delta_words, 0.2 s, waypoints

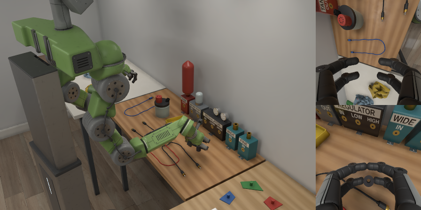R 174 993 1280, 37 79 49, 80 -1 -60, 0, tips 18 -9 130, 18 4 130, -18 18 131, -18 -18 131. L -216 838 1684, 20 93 32, -77 35 -53, 40, tips 18 28 131, 18 -28 131, -18 -28 131, -18 28 131. Base. Camera 1061, -2 51 86, 100 5 0

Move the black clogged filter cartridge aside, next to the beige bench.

R up 1 near 1t500502499i500498499m500497499r500503499 L open 1t500500500i500500500m500500500r500500500
